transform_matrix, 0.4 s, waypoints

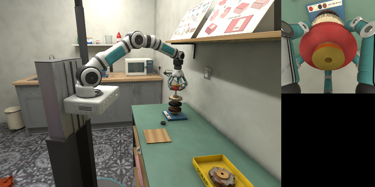R 564 479 1083, 0 1 -100, 73 69 1, 102, tips 0 -61 146, 57 -19 147, 35 47 146, -34 46 146, -55 -18 146. Base. Camera 493 -767 1413, -17 94 -30, 98 18 0
matrix: -0.688 0.726 0.000 0.564 0.726 0.688 0.009 0.479 0.006 0.007 -1.000 1.083; gripper: 0.102; thumb: 0.000 -0.061 0.146; index: 0.057 -0.019 0.147; middle: 0.035 0.047 0.146; ring: -0.034 0.046 0.146; little: -0.055 -0.018 0.146
base: 0.000 0.000 0.000

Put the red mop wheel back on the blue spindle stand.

matrix: -0.688 0.726 0.000 0.563 0.726 0.688 0.010 0.479 0.007 0.007 -1.000 1.073; gripper: 0.087; thumb: 0.000 -0.037 0.143; index: 0.024 -0.010 0.139; middle: 0.014 0.019 0.138; ring: -0.013 0.019 0.138; little: -0.022 -0.007 0.138
